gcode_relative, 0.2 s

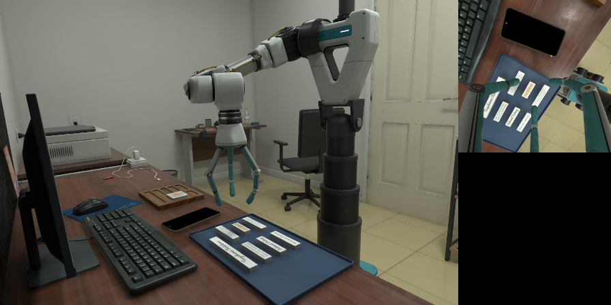R 509 -40 87, -1 0 -100, -99 14 1, 75, tips 0 -44 200, 38 22 200, -37 21 199. Base. Camera 1015 524 355, -65 -74 -18, -74 67 -5

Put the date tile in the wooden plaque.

G91 G1 X0.9 Y16.8 Z-10.2 A0.2 B-0.4 C-0.5 S74.7
